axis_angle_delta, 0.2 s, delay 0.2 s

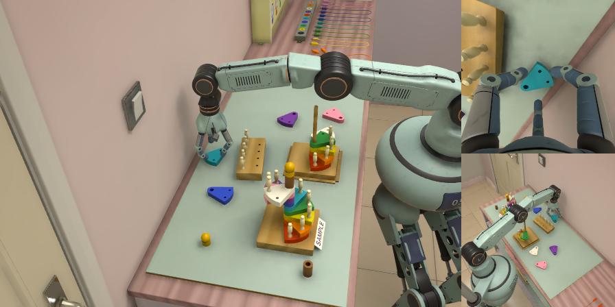R -354 -644 60, 0 -1 -100, -64 -77 1, 66, tips 0 -28 147, 28 16 146, -54 31 147. Base. Camera 797 -948 978, -75 23 -62, 35 94 -7

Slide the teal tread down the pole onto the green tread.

position: -0.1 -0.1 -1.3; rotation: 0.00 0.02 -1.00 0.3; gripper: 6.7; thumb: 0.0 0.0 0.0; index: 0.0 0.0 0.0; middle: -0.1 0.0 0.0
